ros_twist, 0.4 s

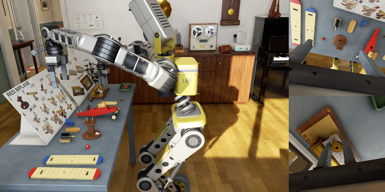R 474 -447 61, 0 0 -100, -94 34 0, 25. L 511 214 306, 0 0 -100, 0 -100 0, 110. Base. Camera 98 1184 612, 4 -93 -37, -100 -3 -3

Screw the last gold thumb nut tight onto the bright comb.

right_twist: {linear: {x: 0.000, y: -0.001, z: 0.000}, angular: {x: 0.01, y: 0.00, z: -1.70}}
right_gripper: {position: 0.040}
left_twist: {linear: {x: 0.000, y: 0.000, z: 0.000}, angular: {x: 0.00, y: 0.00, z: 0.00}}
left_gripper: {position: 0.110}
cmd_vel: {linear: {x: 0.000, y: 0.000}, angular: {z: 0.000}}
